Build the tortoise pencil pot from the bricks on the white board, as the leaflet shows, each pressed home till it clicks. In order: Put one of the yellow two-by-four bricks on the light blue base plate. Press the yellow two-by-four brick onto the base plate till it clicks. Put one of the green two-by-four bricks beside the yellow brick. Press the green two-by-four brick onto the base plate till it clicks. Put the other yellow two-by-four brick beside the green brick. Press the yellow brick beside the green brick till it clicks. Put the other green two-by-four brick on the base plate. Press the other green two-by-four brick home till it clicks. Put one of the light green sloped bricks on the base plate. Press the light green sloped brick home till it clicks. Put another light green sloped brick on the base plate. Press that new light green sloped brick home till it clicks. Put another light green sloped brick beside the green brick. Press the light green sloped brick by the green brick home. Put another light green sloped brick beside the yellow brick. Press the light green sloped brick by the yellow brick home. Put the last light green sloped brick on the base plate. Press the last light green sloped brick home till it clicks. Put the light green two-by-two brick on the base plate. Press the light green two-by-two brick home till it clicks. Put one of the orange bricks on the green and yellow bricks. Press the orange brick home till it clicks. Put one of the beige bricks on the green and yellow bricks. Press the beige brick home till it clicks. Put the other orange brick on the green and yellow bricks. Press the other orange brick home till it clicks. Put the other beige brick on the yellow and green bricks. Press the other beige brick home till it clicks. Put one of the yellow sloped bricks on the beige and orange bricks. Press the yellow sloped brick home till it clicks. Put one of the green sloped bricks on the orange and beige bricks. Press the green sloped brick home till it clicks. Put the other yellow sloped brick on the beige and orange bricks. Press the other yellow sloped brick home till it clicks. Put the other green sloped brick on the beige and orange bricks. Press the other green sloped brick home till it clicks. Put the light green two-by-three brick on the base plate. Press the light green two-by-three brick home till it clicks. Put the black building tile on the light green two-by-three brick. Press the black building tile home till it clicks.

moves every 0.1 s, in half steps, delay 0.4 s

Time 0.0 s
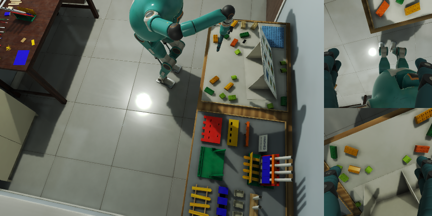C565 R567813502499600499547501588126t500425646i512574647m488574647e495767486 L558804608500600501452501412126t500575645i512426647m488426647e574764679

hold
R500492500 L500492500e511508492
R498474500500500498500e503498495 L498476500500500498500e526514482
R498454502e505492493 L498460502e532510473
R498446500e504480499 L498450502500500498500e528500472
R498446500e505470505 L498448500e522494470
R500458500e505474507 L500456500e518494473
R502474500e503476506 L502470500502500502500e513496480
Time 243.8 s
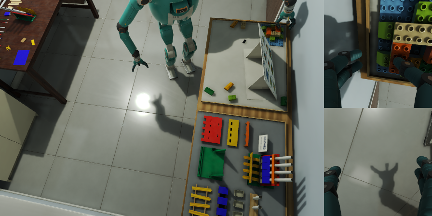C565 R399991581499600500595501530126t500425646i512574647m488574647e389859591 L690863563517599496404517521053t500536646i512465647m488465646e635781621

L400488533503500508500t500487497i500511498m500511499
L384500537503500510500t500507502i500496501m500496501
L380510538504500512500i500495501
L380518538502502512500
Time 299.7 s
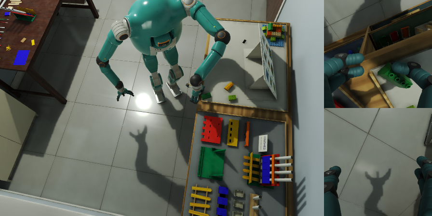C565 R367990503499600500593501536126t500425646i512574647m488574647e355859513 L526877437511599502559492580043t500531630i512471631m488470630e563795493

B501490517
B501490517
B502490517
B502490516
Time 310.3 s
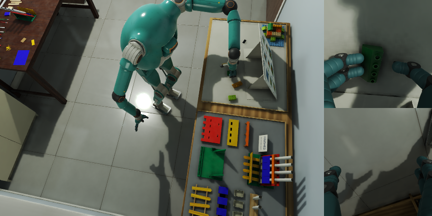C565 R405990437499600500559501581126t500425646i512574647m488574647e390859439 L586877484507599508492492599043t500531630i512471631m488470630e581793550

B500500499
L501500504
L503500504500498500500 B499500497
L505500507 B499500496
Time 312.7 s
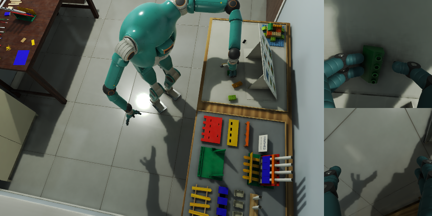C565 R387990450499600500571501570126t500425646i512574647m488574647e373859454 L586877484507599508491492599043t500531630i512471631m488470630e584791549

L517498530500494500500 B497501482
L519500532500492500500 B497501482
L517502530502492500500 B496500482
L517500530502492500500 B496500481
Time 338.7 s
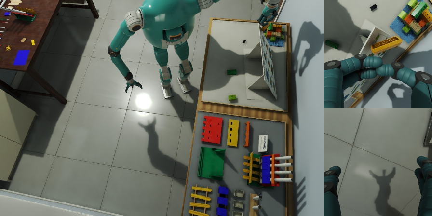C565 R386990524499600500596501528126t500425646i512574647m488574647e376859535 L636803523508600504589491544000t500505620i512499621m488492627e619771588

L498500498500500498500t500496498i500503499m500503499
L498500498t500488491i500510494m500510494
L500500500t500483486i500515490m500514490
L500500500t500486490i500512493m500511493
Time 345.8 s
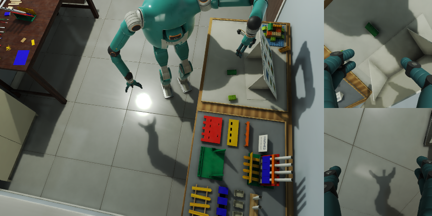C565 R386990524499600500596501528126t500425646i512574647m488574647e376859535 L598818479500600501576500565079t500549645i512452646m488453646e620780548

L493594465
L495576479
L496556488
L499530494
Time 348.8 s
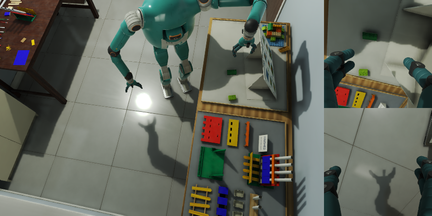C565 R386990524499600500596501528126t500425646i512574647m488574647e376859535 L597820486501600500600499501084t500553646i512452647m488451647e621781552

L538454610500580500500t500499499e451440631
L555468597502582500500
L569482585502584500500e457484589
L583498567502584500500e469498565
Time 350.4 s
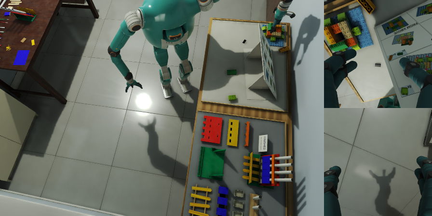C565 R386990524499600500596501528126t500425646i512574647m488574647e376859535 L656824529499600500441499420074t500547645i512455647m488455647e615765595

L547602475500548498500
L532590483500538498500
L519568491500528498500
L510546497500518498500
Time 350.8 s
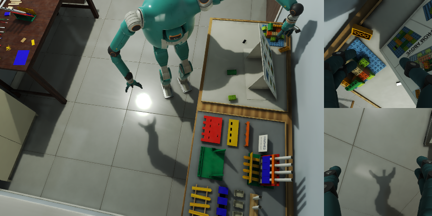C565 R386990524499600500596501528126t500425646i512574647m488574647e376859535 L672844522500600500412500452074t500547645i512455647m488455647e621773578

L502522500
L500506500
hold
hold
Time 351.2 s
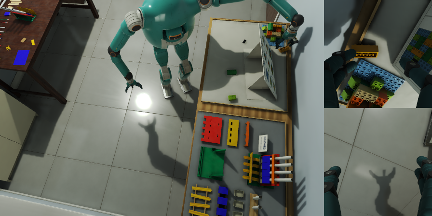C565 R386990524499600500596501528126t500425646i512574647m488574647e376859535 L678861519500600500403500476074t500547645i512455647m488455647e623782567

L509502507501488490500
L516502516503478479500
L519502519503476477500
L516502516503480481500
L509502509502488490500
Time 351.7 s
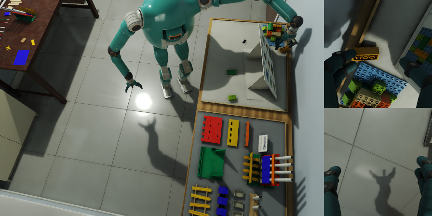C565 R386990524499600500596501528126t500425646i512574647m488574647e376859535 L678863519500600500403500477074t500547645i512455647m488455647e624783566

hold
hold
L502514502
L505528503
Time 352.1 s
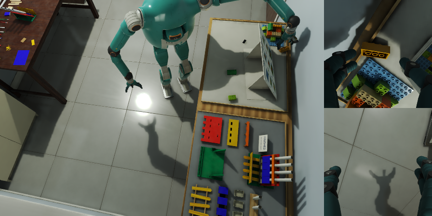C565 R386990524499600500596501528126t500425646i512574647m488574647e376859535 L682863523515599503408515463074t500547645i512455647m488455647e623780571

L507536503498500502500
L505534503
L504528501500500500500
L502520502
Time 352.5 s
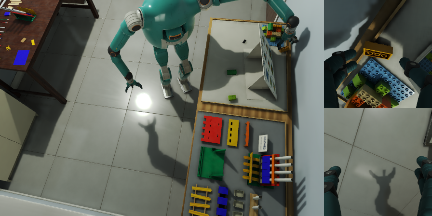C565 R386990524499600500596501528126t500425646i512574647m488574647e376859535 L683864523516599504409516461074t500547645i512455647m488455647e623781571

L502510500
hold
hold
hold
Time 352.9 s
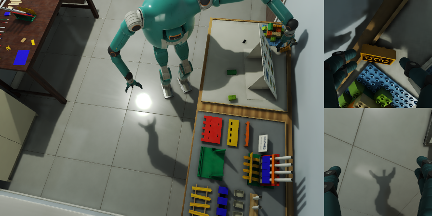C565 R386990524499600500596501528126t500425646i512574647m488574647e376859535 L684871524515599503409515461074t500547645i512455647m488455647e624784568

Lt500494500i500519500
Li500518500
Li500518500
Lt500496500i500514499
Lt500493500i500519497
Lt500490500
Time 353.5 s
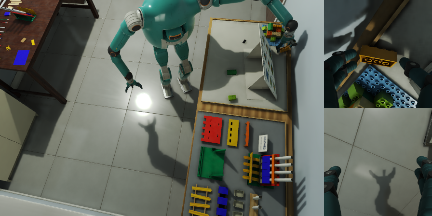C565 R386990524499600500596501528126t500425646i512574647m488574647e376859535 L684872524515599504409515461072t500546645i512458647m488455647e624785568

Lt500487500
Lt500483499
Lt500480498
Lt500479496
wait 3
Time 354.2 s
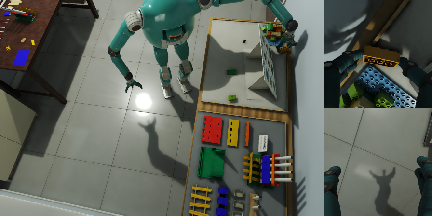C565 R386990524499600500596501528126t500425646i512574647m488574647e376859535 L684872524515599503409515461064t500543646i512469648m488455647e624785568

hold
Re500502500 Le499492494
hold
Re500500498 Le499490490
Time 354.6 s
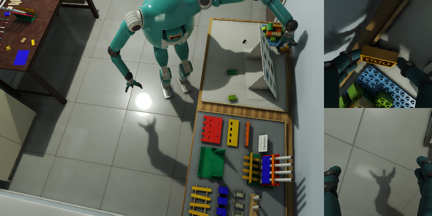C565 R386990524499600500596501528126t500425646i512574647m488574647e376859535 L684872524515599503409515461062t500539645i512465649m488455647e624785568

L500502502
Re500500500 L500502500e498488488
Le498490486
Le496488486
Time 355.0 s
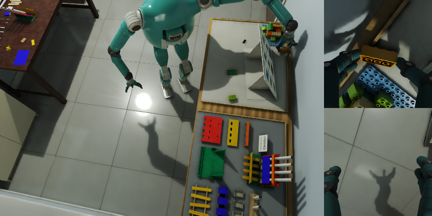C565 R386991524499600500596501528126t500425646i512574647m488574647e376859535 L684872524515599503409515461061t500538645i512464649m488455647e624784567

hold
Le496490486
hold
hold
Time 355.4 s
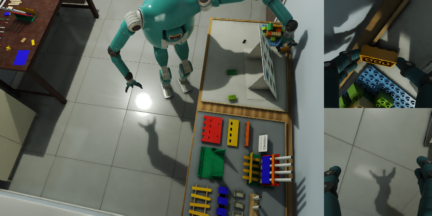C565 R386990524499600500596501528126t500425646i512574647m488574647e375859535 L684872524516599503409516461061t500538645i512464649m488455647e623781565

hold
hold
L500502500
hold
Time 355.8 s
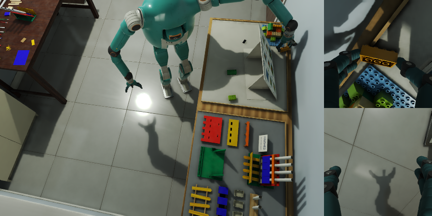C565 R386990524499600500596501528126t500425646i512574647m488574647e376859535 L684872524516599503409516461061t500538645i512464649m488455647e623779563

L500500500
L500494500
L498484502
L493464509
L485448520500498502500
L468440545498492502500
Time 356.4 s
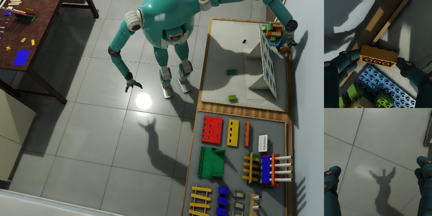C565 R386990524499600500596501528126t500425646i512574647m488574647e376859535 L684872524516599504409516461061t500538645i512464649m488455647e623779563

L453438566498486502500
L443446581499480504500e476492625
L436458588499476506500e468504622
L431470591499474506500e460508615
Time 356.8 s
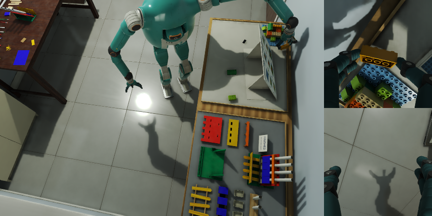C565 R386990524499600500596501528126t500425646i512574647m488574647e376859535 L683865526515599504409515461061t500538645i512464649m488455647e622776569

L426478590499470504500e453506608
L419492583499468506500e449506594
L412502574499468506500e446504585
L401514553499466506500e447494568
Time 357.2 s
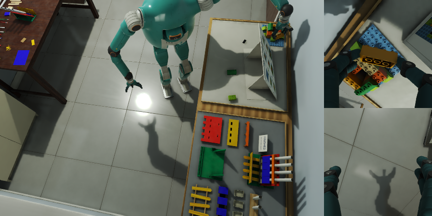C565 R386991524499600500596501528126t500425646i512574647m488574647e376859535 L671854542513599504415513448061t500538645i512464649m488455647e617773594

L397522527497466505500e456464541
L393530498497468505500e473456512
L395532471497468507500e495474495
L401532448497470507500e515494480
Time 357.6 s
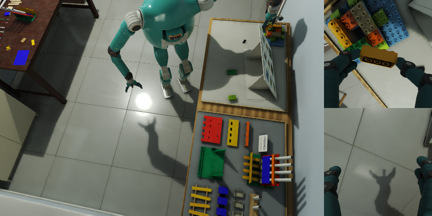C565 R386990524499600500596501528126t500425646i512574647m488574647e375859535 L654851560509599505429510430061t500538645i512464649m488455647e606774616

L409530435497472505500e531502463
L414526424496474503500e543506447
L419522419496478503500e551510434
L422520412498484502500e556512417
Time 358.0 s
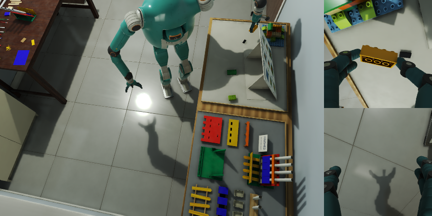C565 R386990524499600500596501528126t500425646i512574647m488574647e376859535 L631857561505600505448507415061t500538645i512464649m488455647e600768621

L426516410498488502500
L428512408
L427510406
L429508405
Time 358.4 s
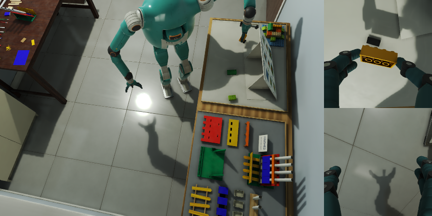C565 R386990524499600500596501528126t500425646i512574647m488574647e376859535 L612862546502600503464504407061t500538645i512464649m488455647e609769610

L431506403
L431502403
L431500403e493508368
L433498403e481504371
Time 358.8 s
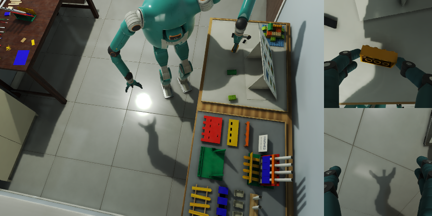C565 R386990524499600500596501528126t500425646i512574647m488574647e376859535 L596865526501600503469503405061t500538645i512464649m488455647e619772586

L433496403e472508381
L431494405
L431494405
L431490403
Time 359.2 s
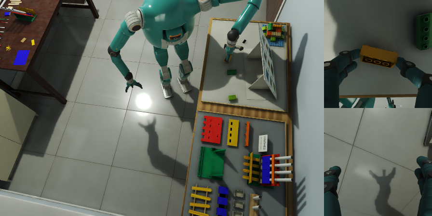C565 R386990524499600500596501528126t500425646i512574647m488574647e375859535 L581866505501600503469503405061t500538645i512464649m488455647e621775558

L432490407
L433496415e441504418
L440504426
L458516452
